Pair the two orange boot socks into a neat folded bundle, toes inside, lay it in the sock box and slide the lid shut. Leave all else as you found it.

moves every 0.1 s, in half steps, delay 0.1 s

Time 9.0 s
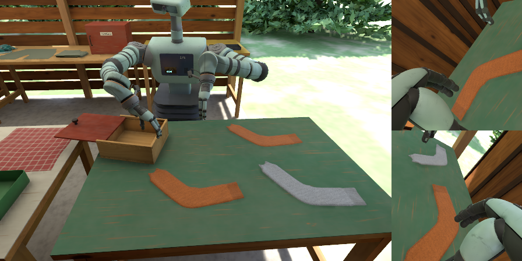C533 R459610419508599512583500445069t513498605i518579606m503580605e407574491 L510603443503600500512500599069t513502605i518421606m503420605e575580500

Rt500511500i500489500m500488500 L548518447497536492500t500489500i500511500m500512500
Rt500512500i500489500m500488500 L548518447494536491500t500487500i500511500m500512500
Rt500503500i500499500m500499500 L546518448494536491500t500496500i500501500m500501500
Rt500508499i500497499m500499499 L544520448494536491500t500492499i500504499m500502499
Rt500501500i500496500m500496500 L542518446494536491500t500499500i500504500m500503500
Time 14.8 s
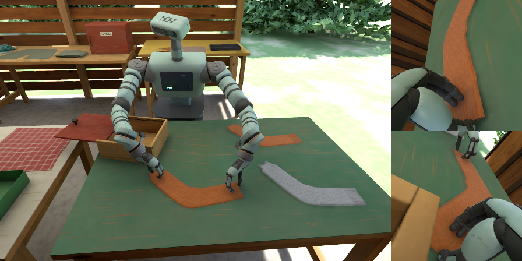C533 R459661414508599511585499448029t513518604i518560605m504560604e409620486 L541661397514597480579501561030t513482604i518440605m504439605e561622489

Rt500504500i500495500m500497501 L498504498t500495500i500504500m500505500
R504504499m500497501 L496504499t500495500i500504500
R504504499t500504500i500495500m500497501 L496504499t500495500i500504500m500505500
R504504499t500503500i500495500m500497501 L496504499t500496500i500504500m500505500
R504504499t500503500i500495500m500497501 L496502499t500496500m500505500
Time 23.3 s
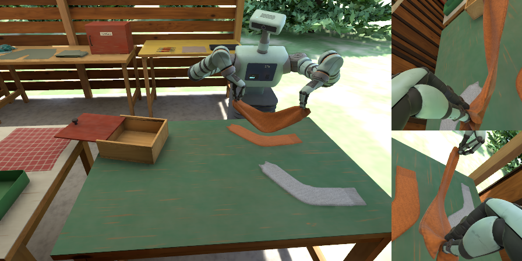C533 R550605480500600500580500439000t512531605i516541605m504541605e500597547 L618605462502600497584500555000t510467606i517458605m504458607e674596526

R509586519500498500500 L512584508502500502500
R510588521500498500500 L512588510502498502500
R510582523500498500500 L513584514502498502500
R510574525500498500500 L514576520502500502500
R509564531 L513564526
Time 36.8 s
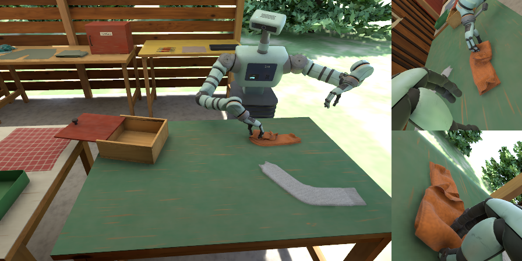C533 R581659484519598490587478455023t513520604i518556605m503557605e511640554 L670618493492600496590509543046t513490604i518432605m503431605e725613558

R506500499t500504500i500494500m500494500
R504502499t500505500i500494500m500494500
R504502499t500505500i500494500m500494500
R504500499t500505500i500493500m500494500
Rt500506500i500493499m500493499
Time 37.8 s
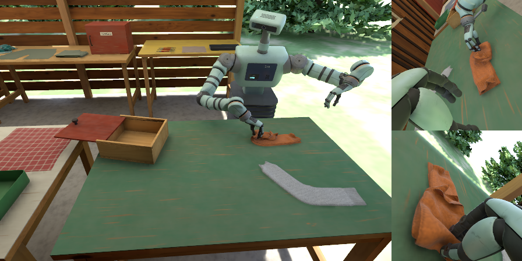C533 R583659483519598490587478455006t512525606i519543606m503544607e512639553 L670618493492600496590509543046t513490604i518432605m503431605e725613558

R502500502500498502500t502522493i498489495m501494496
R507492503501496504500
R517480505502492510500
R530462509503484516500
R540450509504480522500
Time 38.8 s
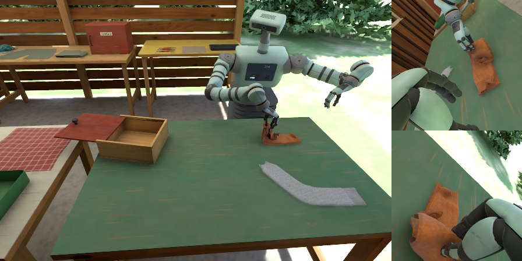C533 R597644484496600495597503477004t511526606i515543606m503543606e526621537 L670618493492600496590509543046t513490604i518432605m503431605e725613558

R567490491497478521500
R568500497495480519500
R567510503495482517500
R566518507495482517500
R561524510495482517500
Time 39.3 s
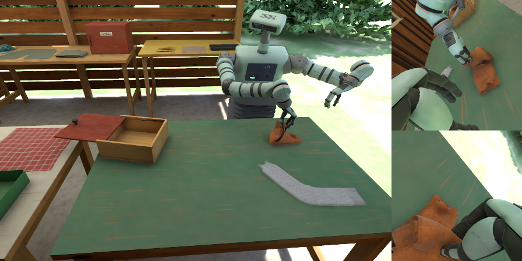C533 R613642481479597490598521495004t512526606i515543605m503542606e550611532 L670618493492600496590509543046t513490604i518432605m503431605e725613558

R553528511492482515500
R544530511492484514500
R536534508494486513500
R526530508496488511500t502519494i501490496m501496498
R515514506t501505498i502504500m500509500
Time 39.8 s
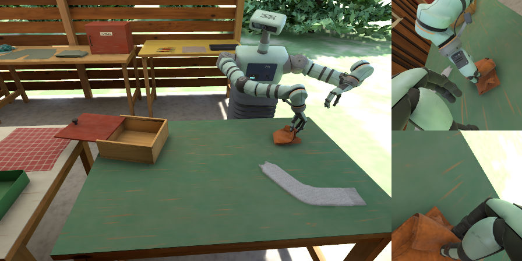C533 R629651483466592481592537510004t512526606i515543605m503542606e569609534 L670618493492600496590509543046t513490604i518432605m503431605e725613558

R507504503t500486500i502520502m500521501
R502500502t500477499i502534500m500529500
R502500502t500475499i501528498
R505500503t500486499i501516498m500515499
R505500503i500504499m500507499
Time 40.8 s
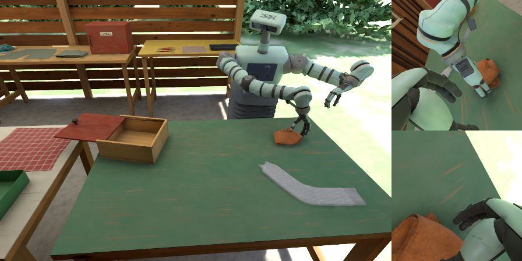C533 R633653484464591479591539512060t512503605i518575605m503576605e575608536 L670618493492600496590509543046t513490604i518432605m503431605e725613558

R498474502502500489500
R494472503502500488500
R494476503502498488500
R492484501502500486500
R490490500502500488500
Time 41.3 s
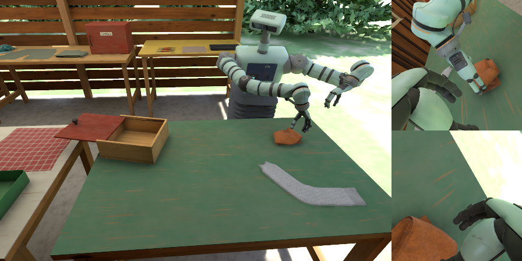C533 R633648484471594480594531513060t512503605i518575605m503576605e570607534 L670618493492600496590509543046t513490604i518432605m503431605e725613558

R492496501501500494500
R496498503500500498500
hold
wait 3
R496500503
hold
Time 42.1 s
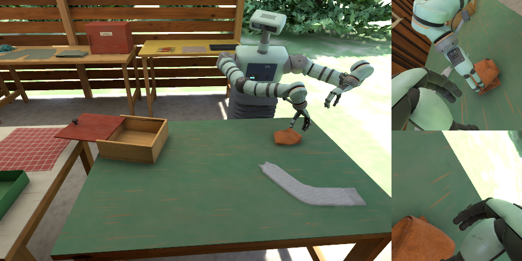C533 R632646483478596481596525513060t512503605i518575605m503576605e566609534 L670618493492600496590509543046t513490604i518432605m503431605e725613558

hold
hold
R498518500
R498536502
R498540502
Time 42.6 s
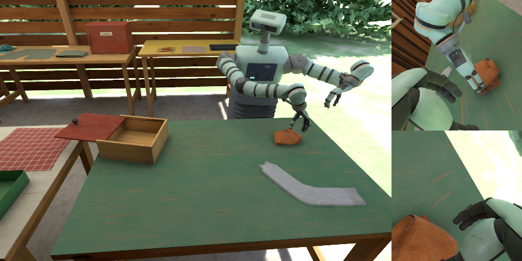C533 R632647483478596481596525513060t512503605i518575605m503576605e566610534 L670618493492600496590509543046t513490604i518432605m503431605e725613558

R498538502
R498538502
R498536502t500502500i500498500m500497500
R496522503500500498500t500505500i500496500m500495500
R494508501i500496500m500495500
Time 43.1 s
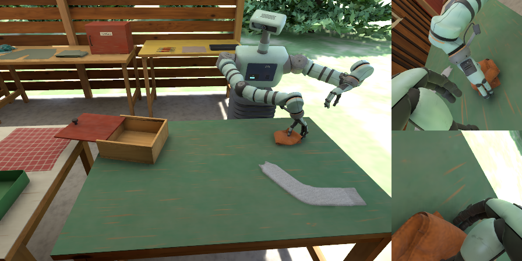C533 R632658483478596481596525513060t512503605i518575605m503575605e567616535 L670618493492600496590509543046t513490604i518432605m503431605e725613558

R492506499500500498500t500504500i500495500m500495500
R490506500500500498500t500504500m500495500
R490504500500500498500t500504500i500495500m500495500
R490504500t500504500i501495500m500495500
R490504500500502498500t500504500i501495500m500495500
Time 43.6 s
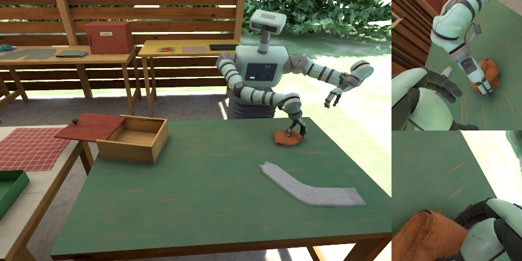C533 R631659483481596481597522513048t512509605i517571605m503567605e564617535 L670618493492600496590509543046t513490604i518432605m503431605e725613558

R490504500t500504500i500495500m500495500
R490504502500500498500t500504500i500495500m500495500
R492502501t501504500i500495500m500495500
R492502499502500498500t501504500i500495500m500495500
R490502500t501504500i500495500m500494500
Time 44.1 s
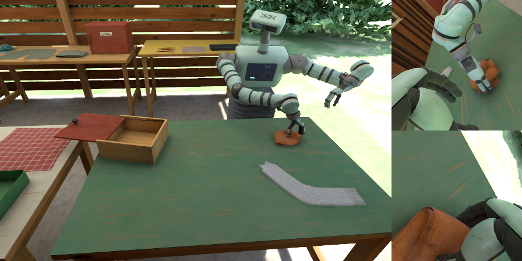C533 R629659483483597481597520513037t512513605i518565605m503560605e562619535 L670618493492600496590509543046t513490604i518432605m503431605e725613558

R490502500500500498500t501505500i500495500m500494500
R492502499500500498500i500496500m500494500
R492504501500500498500t501504500i500496500m500494499
R490504502501500496500t500504500i500495500m500494499
R490504500t501505500m500494500
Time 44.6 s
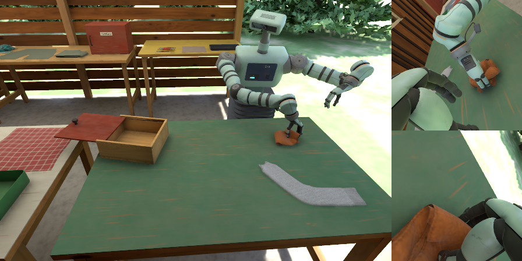C533 R628659483485597481598518513024t512519604i517558605m503552605e560620535 L670618493492600496590509543046t513490604i518432605m503431605e725613558

R492504499t501505500i500495500m500495500
R492506499499500496500t501505500i500495500m500494500
R490506500t501505500i500495500m500493499
Rt501506500i500495500m500492499
Rt501506500i500494500m501496499
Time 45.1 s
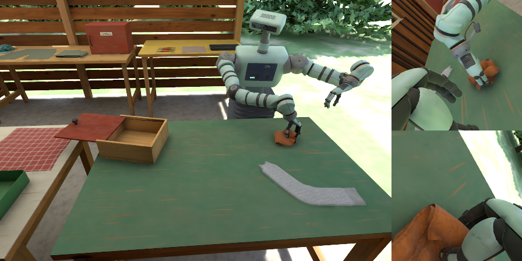C533 R626659483487597481598515513015t511522605i517552606m503547607e558621535 L670618493492600496590509543046t513490604i518432605m503431605e725613558

R494500499t501501500i500494500
R488490498i500493499m501498498
R482472499i500492499
R476454500i500492498
R471440499502502500500i500493498
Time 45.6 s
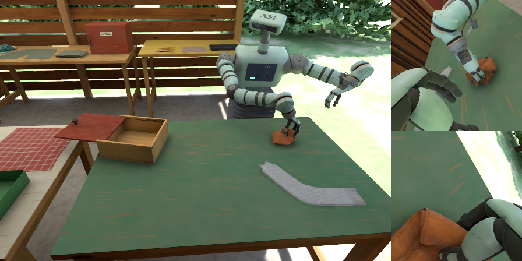C533 R624655482487597481598515513012t512521605i518545606m504545606e555620534 L670618493492600496590509543046t513490604i518432605m503431605e725613558

R469434499t501508499i500496499m500498499
R470426501504504499500t502514497i499494498m500496498
R468422501504506497500t502519495i498491496m500494497 L498500502
R464418502506510499500t502519494i498489495m500494497
R460414503508514499500t502518495
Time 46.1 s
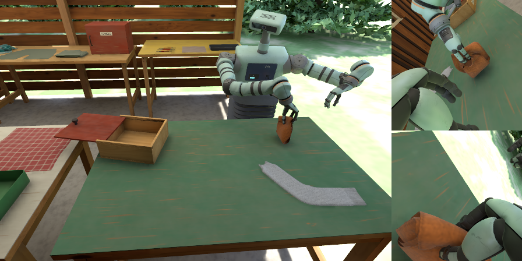C533 R615635482488598485599514509008t511523605i517543606m504544605e548611532 L670618493491600496590509543046t513490604i518432605m503431605e725613558

R456412505510516498500
R455416508511518496500
R453420508511520496500
R455428508511520496500
R466448506510516496500
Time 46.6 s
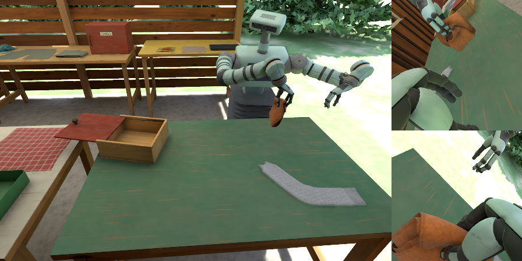C533 R605614483489599495599511495008t511523605i516543605m503544605e539598531 L670618493492600496590509543046t513490604i518432605m503431605e726613558

R479468506506510499500
R489484504
hold
hold
hold
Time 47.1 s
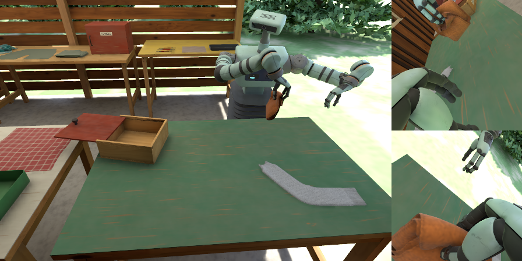C533 R599606484490599500599510488008t510523605i516543605m503544605e536592531 L670618493492600496590509543046t513490604i518432605m503431605e725613558

hold
hold
hold
hold
hold
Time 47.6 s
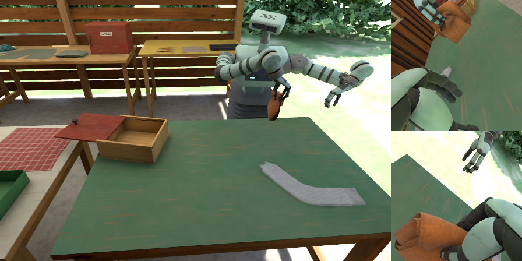C533 R599606484490599501599510488008t510523605i516543605m503544605e536592531 L670618493492600496590509543046t513490604i518432605m503431605e725613558

B501498500
B502493499
B504486497
B506479495
B509472494
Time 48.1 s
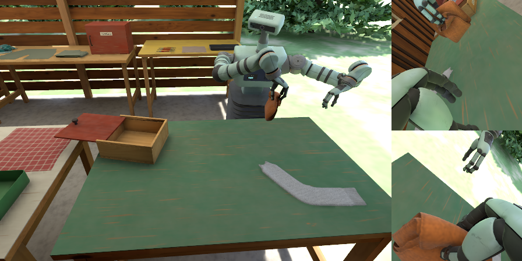C533 R595606483490599501599510487008t510523605i516543605m503544605e532592531 L665618492491600496590510543046t513490604i518432605m503431605e722613557

B511466492
B512460491
B513454490
B515449489
B516445488
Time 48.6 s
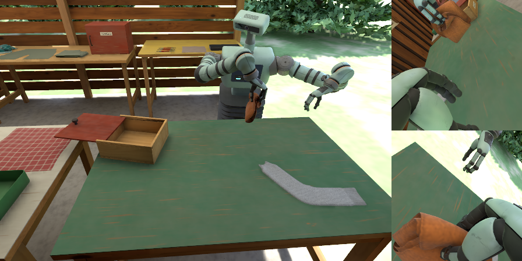C533 R568606478490599501598510484008t510523605i516543605m503544605e509592528 L638618484491600496591509540046t513490604i518432605m503431605e699613548

B518442487
B519438486
B519435486
B519434486
B520432485
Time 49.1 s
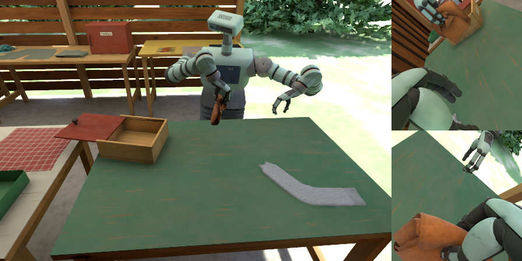C533 R530606473490599501597510480008t510523605i516543605m503544605e470592525 L601619475491600497593509536046t513490604i518432605m503431605e662613536

R498500502500502500500 B520432484
B520433485
B520434486
R503498504 B519436486
B518438486
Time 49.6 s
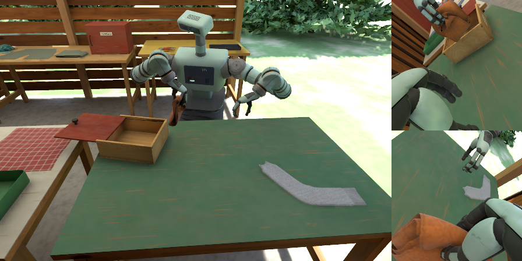C533 R478606468490599502596510473008t510523605i516543605m503544605e426592524 L549618467491600497595509530046t513490604i518432605m503431605e618613524

B517441487
B516445488
B515451489
B514455490
B512461491
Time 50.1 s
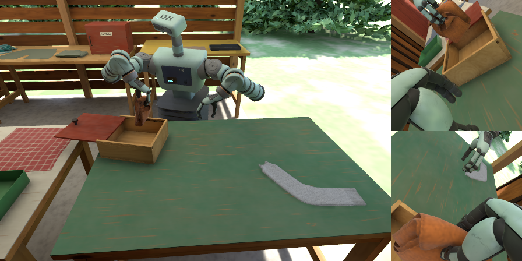C533 R440606467490600503594510468008t510523605i516543605m503544605e390592526 L510618462491600498596509525046t513490604i518432605m503431605e581613516

B510467493
B508473494
B506479495
B504487497
B502494499
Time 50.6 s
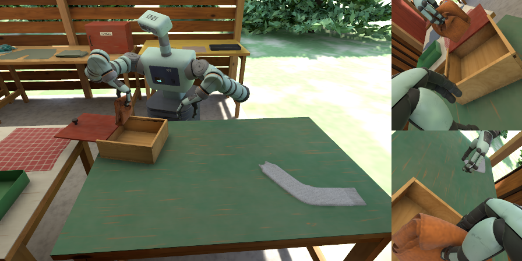C533 R421606467491600503594510466008t510523605i516543605m503544605e369592527 L491618461491600498597509523046t513490604i518432605m503431605e560613512

hold
hold
hold
hold
hold
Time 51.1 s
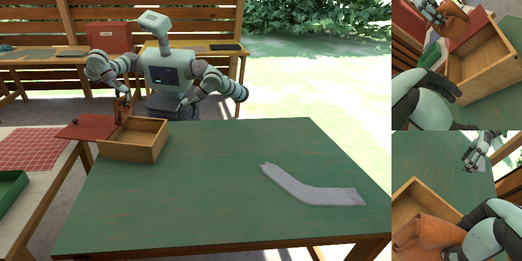C533 R419606467490599503593510466008t510523605i516543605m503544605e368592527 L490618461491600498597509523046t513490604i518432605m503431605e559613512

hold
hold
R500510502
R500524502
R501546504500502500500
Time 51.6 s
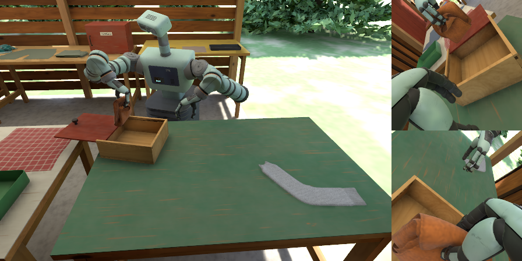C533 R420607467490599503593510466008t510523605i516543605m503544605e368593527 L490618461491600498597509523046t513490604i518432605m503431605e559613512

R501564504
R501576504500504500500
R503580504
R505580503500502500500
R508576501500502500500
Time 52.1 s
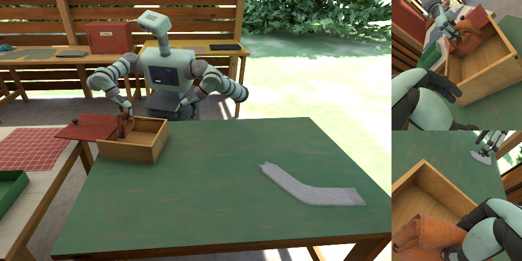C533 R420627468490599503593510464008t510523605i516543605m503544605e365605529 L490618461491600498597509523046t513490604i518432605m503431605e559613512

R512566498500502500500
R517556495
R525548494
R529540491
R529534489
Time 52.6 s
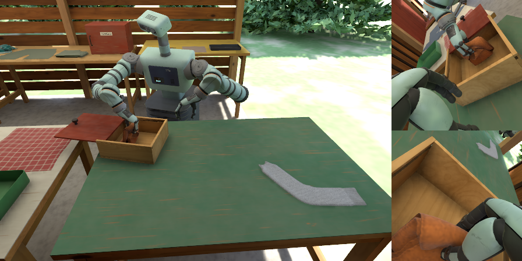C533 R424642466490599504592510463008t510523605i516543605m503544605e368615529 L490618461491600498597509523046t513490604i518432605m503431605e559613512

R529532491
R527532491
R525532492
R525530492
R525528492i501490496
